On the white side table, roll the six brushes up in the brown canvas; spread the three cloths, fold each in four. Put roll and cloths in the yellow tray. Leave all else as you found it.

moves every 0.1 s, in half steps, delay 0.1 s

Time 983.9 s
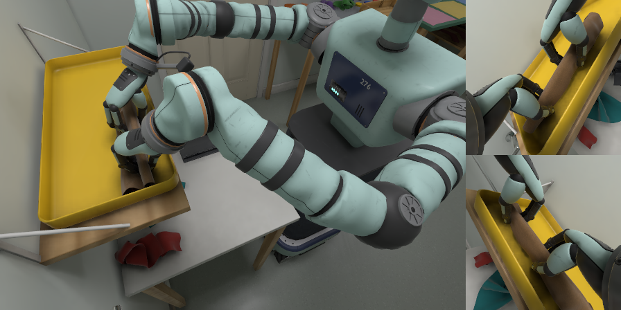C554 R453587329498599488430490430012t513524605i518551606m503547604e493572416 L463588307490599507599510506006t513472605i518450606m503458605e555574280

R500500500504500497500t499495500i500508500m500512501 L502494501500500496500t500505500i500494500m500487500
Rt500488499i499515499m500519500 L500496500t500511500i500489500m500486500
R500500500501500498500t500487499i499515499m500521500 L500496500501500498500t500514500i500486500m500483500
R500500500502500496500t500492500i500508500m501518500 L502496501501500498500
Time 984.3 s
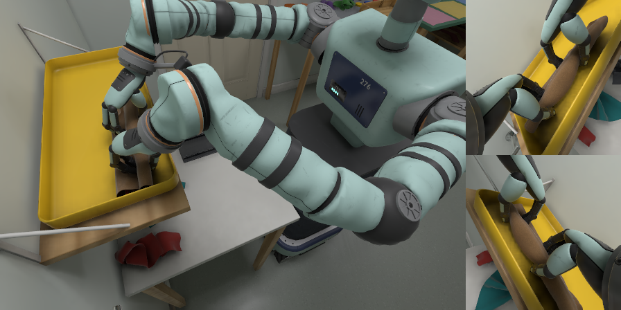C554 R453588329500600490430493429031t513518605i518562605m503560604e494571415 L462588307492599507600507506023t513479605i518443606m503444605e554573281

R502500501504500497500t500497500i500502500m501512500 L502496501499500497500
R502500501503500499500 L500496500500500496500
R500500500501500498500t500501500i500498500m500502500 L499496502500500496500
R499500502502500496500m500500501
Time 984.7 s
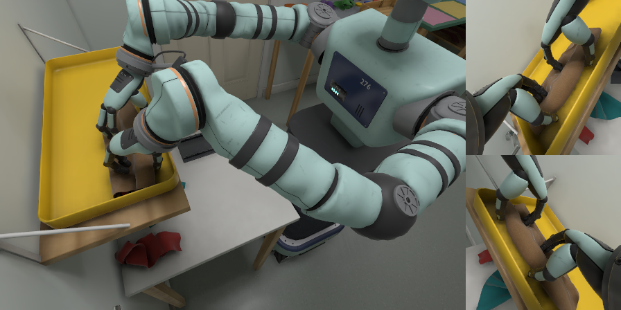C554 R453588329501600492429495429045t513512605i518567605m504573604e494571414 L462588307495600507600505506040t513487605i518435606m503434605e553572282

R499500502504500497500m499498501 L500498500499500497500
R498502499t500501500m499503501 L500496500
R498502499503500499500t500506499i500497500m499500501 L500496500501500498500
R499502502502500496500i500497500 L500496500501500498500t500502500i500498500m500498500
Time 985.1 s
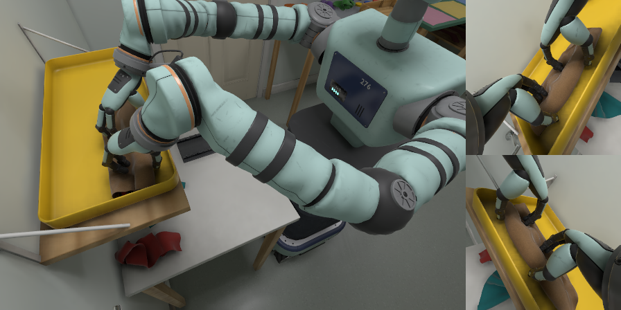C554 R452588328503600493430497429043t513513605i518565605m504572604e495570412 L462587307497600507600503506040t513487605i518435606m503434605e552572284

R500502500502500496500t500502500i500499500 L500496500499500497500t500506500i500494500m500494500
Rt500494500i500504500 L500494500
R499500502t500490501i500507500 L498494499501500498500m500495500
R497496501503500499500t500491500i500507500 L500494500
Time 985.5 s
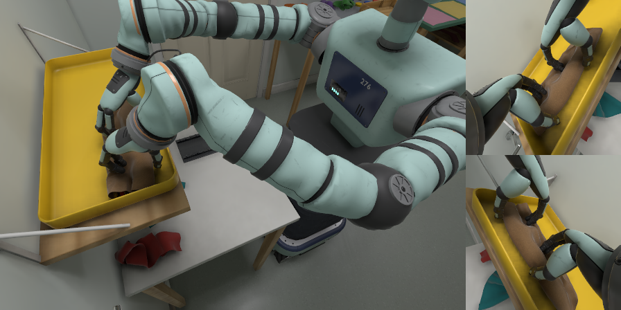C554 R452588328504600494430499429041t513514604i518566605m503570604e495570411 L461587306498600507600501506050t513492605i518430606m503430605e551571285

R498494499m500502501 L500492500
R500492500501500498500 L500490500
R504490502m500502501 L502488501
R504488502 L504488502498500499500
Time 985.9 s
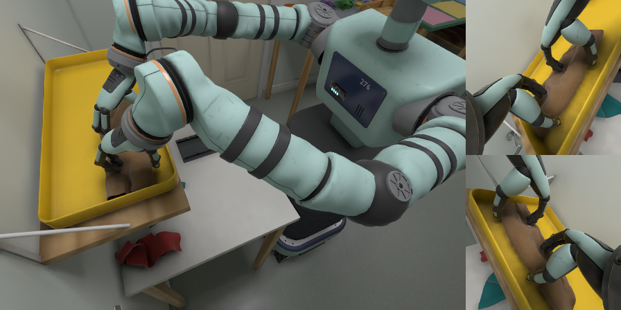C554 R451587328505600495430500429052t512507604i518571605m503572605e496569409 L461586306499600507600501506052t513493605i518429606m503428605e551570286

R503486504m500500499 L505486503m500501500
R504484502m500499499 L505484503
R505480503499500502500 L504480502501500503500
R505476503496500503500 L505476503500500504500
